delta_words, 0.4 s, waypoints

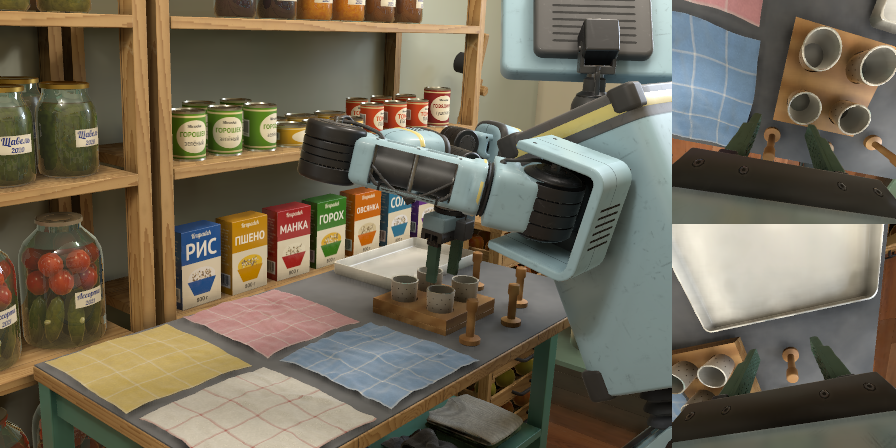R 279 457 1731, -1 100 -1, 65 1 76, 70. L 217 455 1425, -6 100 5, 66 0 75, 62. Base. Camera 575, 1 25 97, 100 -3 0

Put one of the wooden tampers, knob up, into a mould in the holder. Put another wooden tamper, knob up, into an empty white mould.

R right 0 tipaway 0 L down 1 near 12 tipnear 2 tipright 3 B500500500
